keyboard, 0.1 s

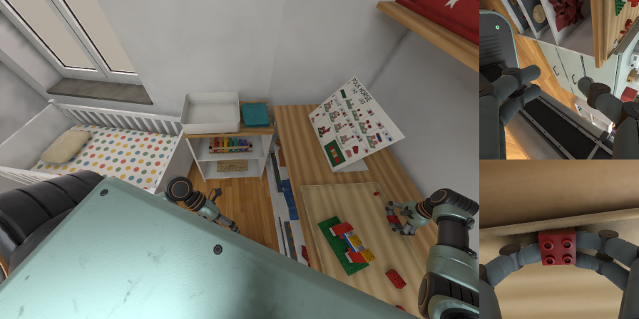R 649 719 150, 0 100 0, -3 0 -100, 26, tips 0 -22 129, 12 20 130, -12 20 130. L -32 597 97, 63 68 -37, 62 -73 -30, 39, tips 0 29 146, 12 -28 147, -12 -28 147. Base. Camera 727, 0 84 54, 100 0 0

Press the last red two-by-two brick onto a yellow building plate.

R> r2 x14 L> x1
